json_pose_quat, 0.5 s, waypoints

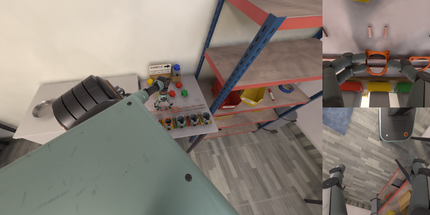R 181 -255 99, 0 0 -100, 0 100 0, 126, tips 0 -75 146, 12 74 147, -12 74 147. L 413 423 13, -17 -24 -96, 84 -55 -1, 37, tips 0 29 129, 12 -25 130, -12 -25 130. Base. Head 51 57. Camera 95 55 795, 34 42 -84, 78 -63 0
{"right": {"position": [0.181, -0.255, 0.099], "rotation": [0.002, 0.000, 1.000, -0.001], "gripper": 0.126, "thumb": [0.000, -0.075, 0.146], "index": [0.012, 0.074, 0.147], "middle": [-0.012, 0.074, 0.147]}, "left": {"position": [0.413, 0.423, 0.013], "rotation": [0.069, 0.870, 0.471, -0.132], "gripper": 0.037, "thumb": [0.000, 0.029, 0.129], "index": [0.012, -0.025, 0.130], "middle": [-0.012, -0.025, 0.130]}, "base": [0.000, 0.000, 0.000], "head": [0.894, 1.000]}

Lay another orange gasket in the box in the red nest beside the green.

{"right": {"position": [0.181, -0.254, 0.099]}, "left": {"position": [0.430, 0.388, 0.057], "rotation": [0.059, 0.871, 0.476, -0.109], "gripper": 0.032, "thumb": [0.000, 0.027, 0.128], "index": [0.012, -0.022, 0.130], "middle": [-0.012, -0.022, 0.129]}, "head": [0.892, 1.000]}
